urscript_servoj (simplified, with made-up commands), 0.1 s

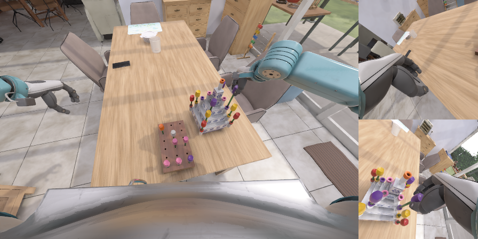R joints 73 58 -71 120 47 -83 70, 489 -258 307, 0 1 -100, 99 -17 0, 20, tips 16 28 124, 21 63 125, 4 64 125. L joints 52 93 -52 123 70 -52 32, 419 401 319, 0 0 -100, -99 10 0, 41, tips 15 -19 124, 21 -75 126, 4 -75 125. Torso joints 389. Base. Head -2 57. Camera 112 -2 672, 54 -2 -84, -4 -100 0
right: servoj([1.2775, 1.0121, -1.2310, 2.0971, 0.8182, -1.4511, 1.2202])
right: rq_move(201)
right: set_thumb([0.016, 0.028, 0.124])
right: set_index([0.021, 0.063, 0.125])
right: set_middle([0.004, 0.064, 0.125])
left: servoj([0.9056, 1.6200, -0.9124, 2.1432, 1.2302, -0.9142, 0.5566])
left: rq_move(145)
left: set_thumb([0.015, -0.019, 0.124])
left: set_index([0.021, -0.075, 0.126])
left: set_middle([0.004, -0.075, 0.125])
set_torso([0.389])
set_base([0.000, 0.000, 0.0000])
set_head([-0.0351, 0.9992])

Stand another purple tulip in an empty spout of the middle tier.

right: servoj([1.2347, 1.0121, -1.2474, 2.0899, 0.7692, -1.4127, 1.2360])
right: rq_move(240)
right: set_thumb([0.016, 0.041, 0.121])
right: set_index([0.020, 0.059, 0.124])
right: set_middle([0.005, 0.057, 0.122])
left: rq_move(144)
left: set_index([0.021, -0.076, 0.126])
left: set_middle([0.004, -0.076, 0.125])
